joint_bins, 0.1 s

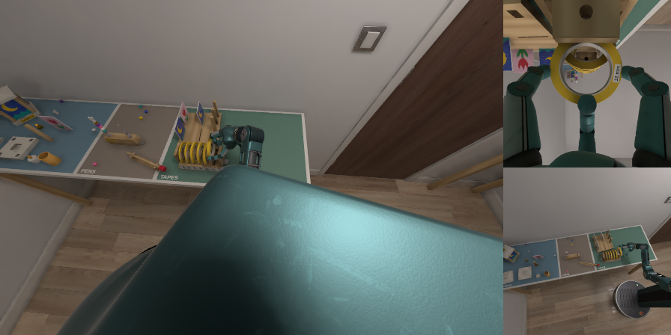R joints 79 24 94 35 -80 -127, 360 -424 155, 87 21 -44, 1 89 45, 86, tips 0 -68 155, 56 32 154, 18 -11 99. Torso joints 664. Base. Head -72 61. Camera 50 -62 740, 15 -46 -88, -95 -31 0

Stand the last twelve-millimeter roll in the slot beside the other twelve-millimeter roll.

128 126 123 129 134 124 122 128 128 128 128 128 128 128 128 128 128 128 128 128 128 128
